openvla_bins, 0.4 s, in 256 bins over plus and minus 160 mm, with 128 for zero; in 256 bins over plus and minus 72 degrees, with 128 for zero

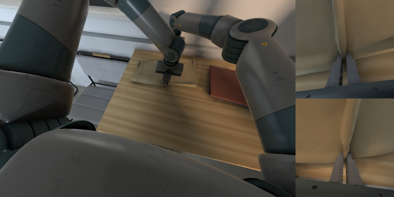R 162 -298 743, 3 40 92, -98 -19 11, 8. L 113 -105 625, 5 32 95, 98 18 -11, 10. Base. Camera 501, 0 -52 -86

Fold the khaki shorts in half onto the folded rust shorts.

128 122 119 129 128 127 13 128 123 120 127 128 129 12 128 128 128
